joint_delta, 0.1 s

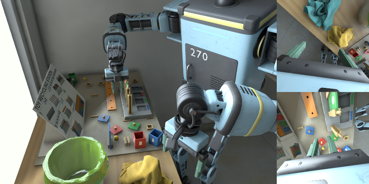R joints 88 65 -89 120 -102 82 -4, 382 -306 189, -1 1 -100, -86 51 2, 30. L joints 92 37 -74 86 80 -98 47, 535 227 268, 0 0 -100, 0 -100 0, 110. Torso joints 490. Base. Camera 908 465 771, -55 -64 -54, -76 65 1

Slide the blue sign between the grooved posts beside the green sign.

R504406503422498506514500 L501501501501500500500500 B500500500
